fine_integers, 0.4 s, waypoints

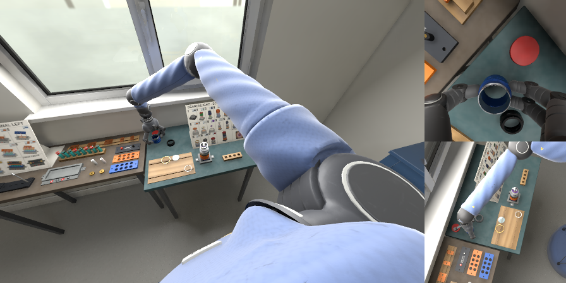R 946 -126 29, 0 0 -100, 35 -94 0, 49, tips 0 -38 164, 15 33 160, -15 33 160. Head -35 46. Camera 126 -49 762, 57 -39 -72, -57 -82 0
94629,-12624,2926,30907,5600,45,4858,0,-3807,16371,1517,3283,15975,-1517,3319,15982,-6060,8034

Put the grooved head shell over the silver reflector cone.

83886,-19537,11280,30327,8153,35,3359,0,-2873,16137,1517,2725,15788,-1517,2658,15827,-6040,8032
